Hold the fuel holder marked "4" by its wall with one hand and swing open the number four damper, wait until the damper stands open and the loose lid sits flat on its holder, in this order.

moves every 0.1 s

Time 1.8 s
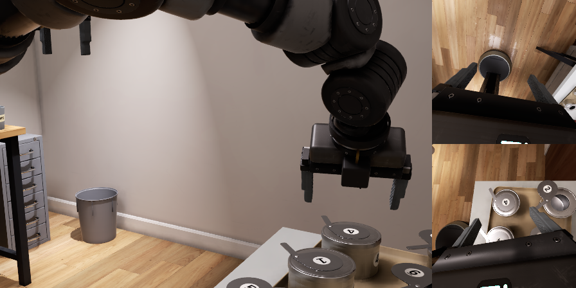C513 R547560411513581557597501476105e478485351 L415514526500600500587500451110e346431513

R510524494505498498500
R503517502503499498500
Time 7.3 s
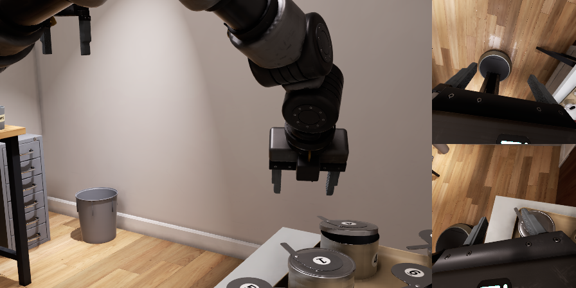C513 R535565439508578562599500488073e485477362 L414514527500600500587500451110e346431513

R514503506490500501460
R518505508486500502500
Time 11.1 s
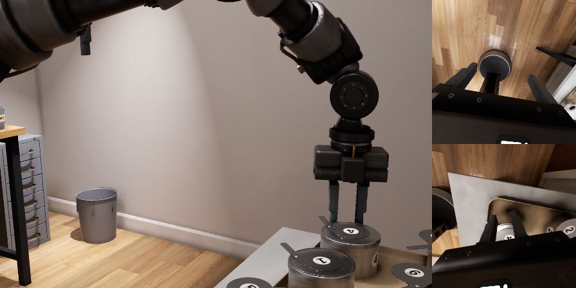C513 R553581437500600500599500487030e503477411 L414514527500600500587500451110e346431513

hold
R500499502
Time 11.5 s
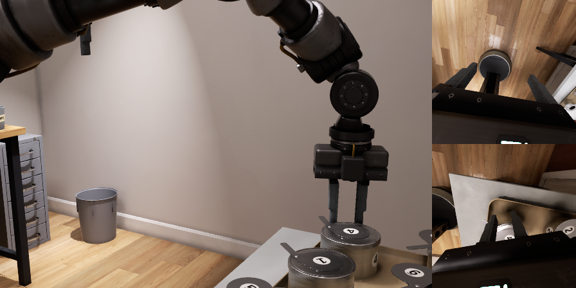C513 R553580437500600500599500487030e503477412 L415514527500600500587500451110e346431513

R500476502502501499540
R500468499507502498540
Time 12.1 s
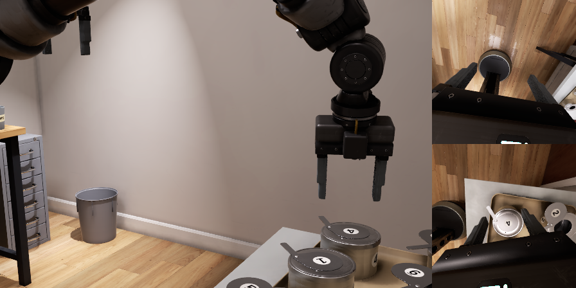C513 R552566431505597523598499482079e497471390 L414514527500600500587500451110e346431513

R493499472519504496532e477503442
R493499471519504496500e475505446
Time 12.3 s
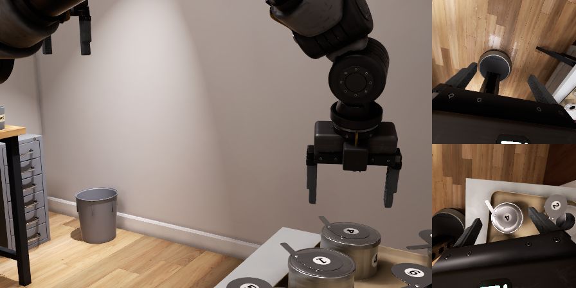C513 R551566426509593535598498479104e493471379 L415514527500600500587500451110e346431513

R493499471519504497500e475508451
R493500470518504497500e477510457
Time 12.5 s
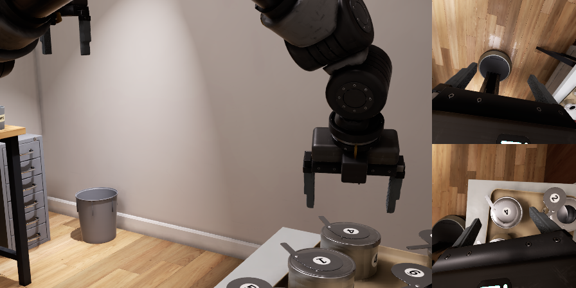C513 R550566420512588547597499477104e488473369 L414514527500600500587500451110e346431513

R494501471516503497500
R495501475513502497500
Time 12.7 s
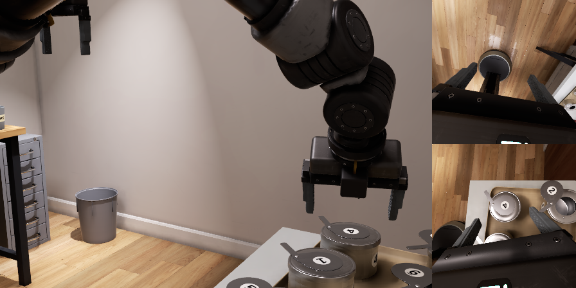C513 R549566414515582555597499475104e484475362 L414514526500600500587500451110e346431513

R495501480510502498500
R497500487
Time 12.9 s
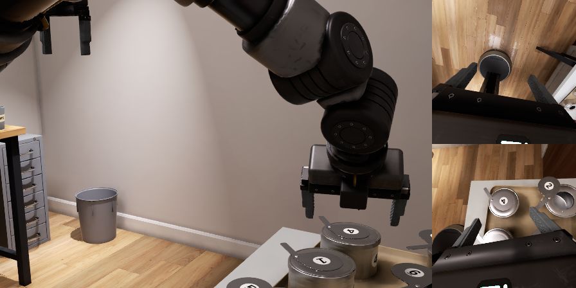C513 R548567411517578560596500473104e481477357 L414514527500600500587500451110e346431513

hold
R500499499500500500500
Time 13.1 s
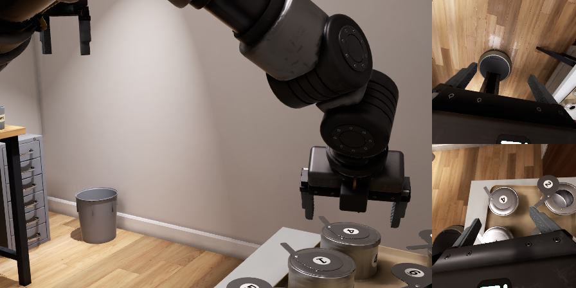C513 R548566410517578561596500473104e480477356 L414514527500600500587500451110e346431513

hold
hold
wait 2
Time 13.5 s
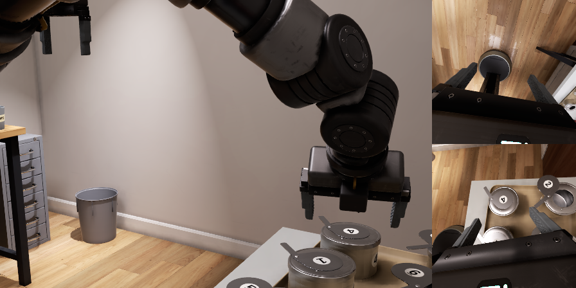C513 R548566410517578561596500473104e480477356 L414514527500600500587500451110e346431513

hold
R501512504
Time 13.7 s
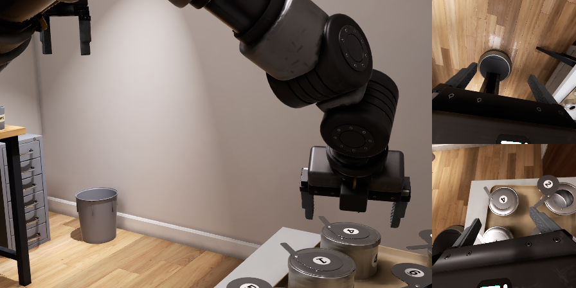C513 R548566410517578561596500473104e480477356 L414514527500600500587500451110e346431513

R502524509
R504534516
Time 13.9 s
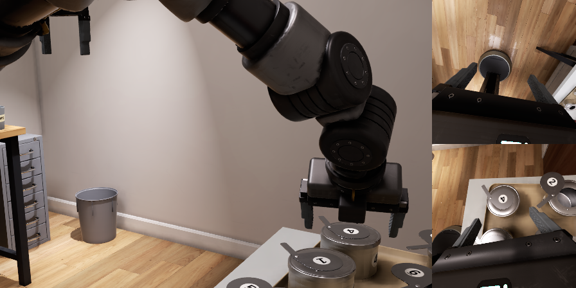C513 R548571411517578560596500473104e482480357 L414514527500600500587500451110e346431513

R506534521
R506531522
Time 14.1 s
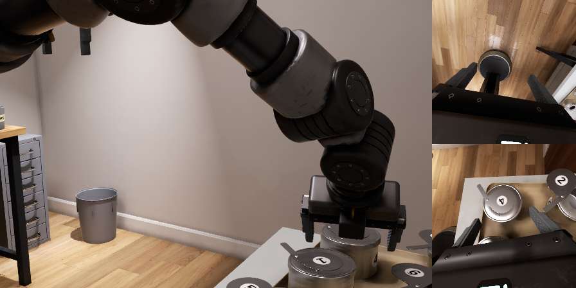C513 R549579417516578561596500473104e485485359 L415514527500600500587500451110e346431513

R505525520
R504519515
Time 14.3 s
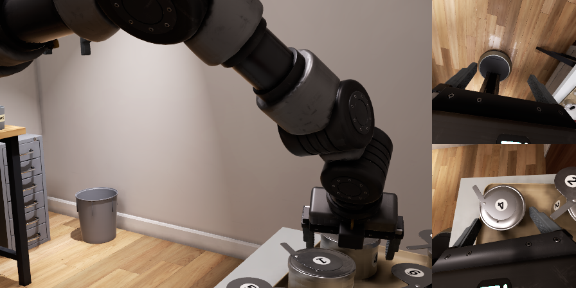C513 R550583419516578561596500473104e488489361 L415514527500600500587500451110e346431513

R503513511
R501507506
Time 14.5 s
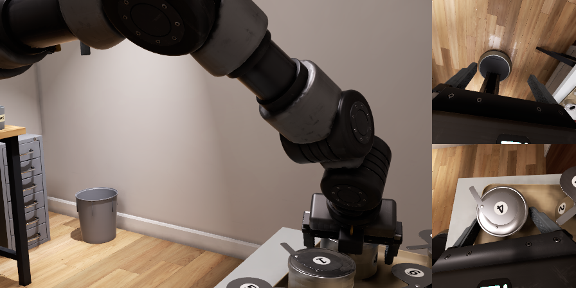C513 R551586422517578561596500473104e490492362 L414514527500600500587500451110e346431513

hold
R499500500
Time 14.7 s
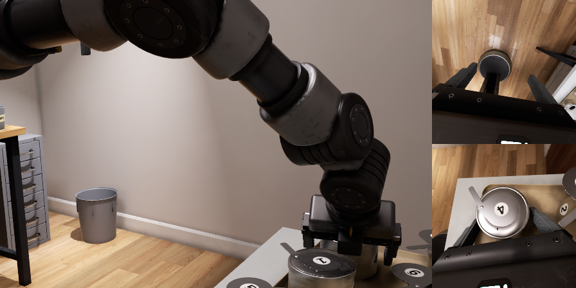C513 R551587423517578561596500473104e490492362 L415514527500600500587500451110e346431513

R500499499500500500468
hold
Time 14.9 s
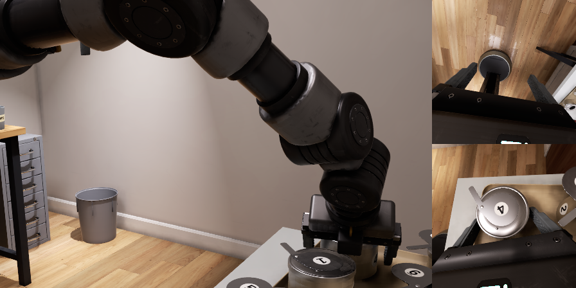C513 R551587422517578561596500473098e490492362 L414514527500600500587500451110e346431513

hold
hold
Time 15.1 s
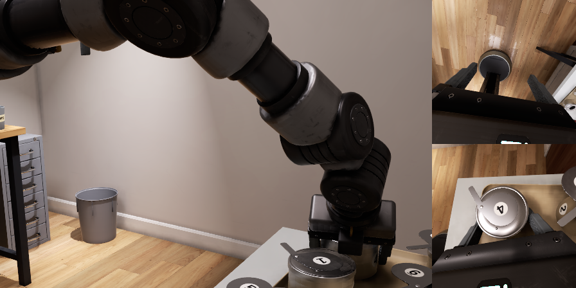C513 R551587422517578561596500473087e490492362 L414514527500600500587500451110e346431513

hold
hold
R499491501 L500500500500500500460
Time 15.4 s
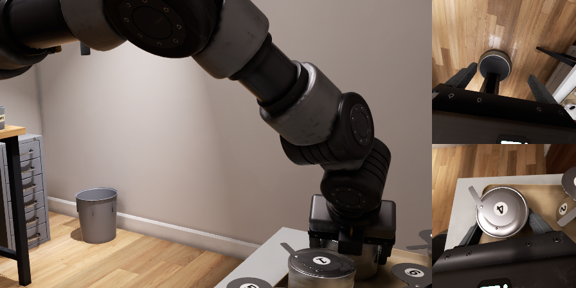C513 R551587422517578561596500473087e490492362 L414514527500600500587500451110e346431513

R499480502 L500500500500500500460
R498467502 L499500500500500500460
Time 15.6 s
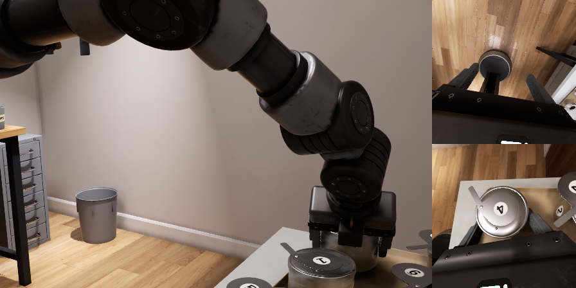C513 R551582423517578560596500473087e489490362 L415514527500600500587500451096e346431513

R495459504 L498500500500500500460
R486457513500498500500 L498499500500500500460
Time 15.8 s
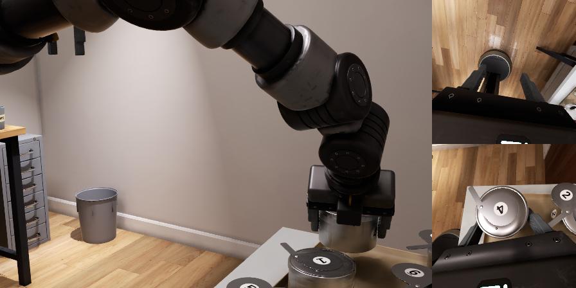C513 R550574424517578560596500473087e487486360 L414514527500600500587500451068e346431513

R476461523500496500500 L499499500500500500460
R466475533501494500500 L500500501500500500460
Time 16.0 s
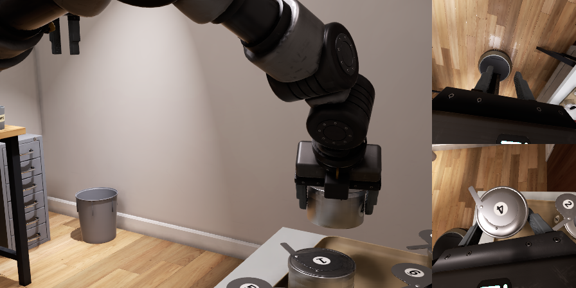C513 R545567429515578561597500476087e484481359 L414514527500600500587500451039e346431513

R460487539501492500500 L500500501500500500460
R457496542501490500500 L500500500500500500469
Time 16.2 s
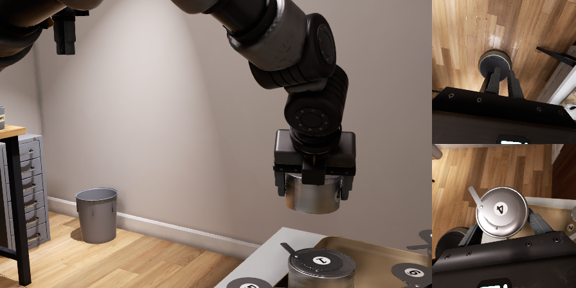C513 R539565434513578562598500480087e483479359 L414514527500600500587500451017e346431513

R456498542500489500500
R455499542500488500500
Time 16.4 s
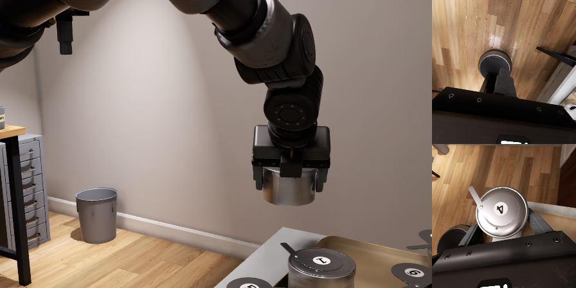C513 R528565445507578562599500489087e484479360 L415514527500600500587500451000e346431513

R455499542500488500500
R455499542500488500500
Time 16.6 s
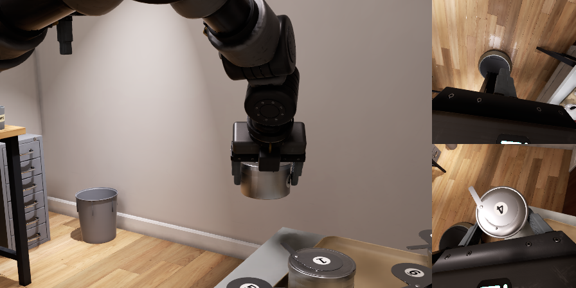C513 R521565451503578563600500495087e486480362 L415514527500600500587500451000e346431513

R456498541500488501500 L500502501500500499500
R455499541501487501500 L503508501500500497500
